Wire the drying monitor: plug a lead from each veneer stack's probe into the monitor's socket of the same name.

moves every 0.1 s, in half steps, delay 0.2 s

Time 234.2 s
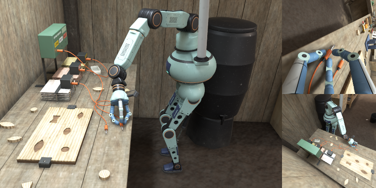C528 R481667503514561422420461455017t500483646i516509646m487508647e512570602

Rm507493498
Rm507490497
hold
Rm506491497
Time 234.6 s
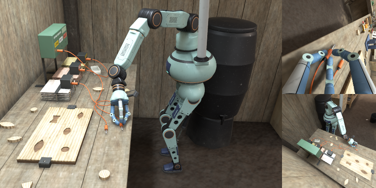C528 R481667503514561422420461455014t500487649i516509646m489509649e512570602

hold
hold
R500488500500504500500
R497468502502510499500
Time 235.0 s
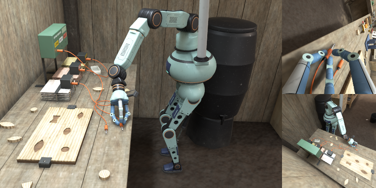C528 R481667503514561422420461455014t500487649i516509646m489509650e512570602

R491438508503518498500
R485416518503526498500
R477406532506530499500
R471408542506534499500
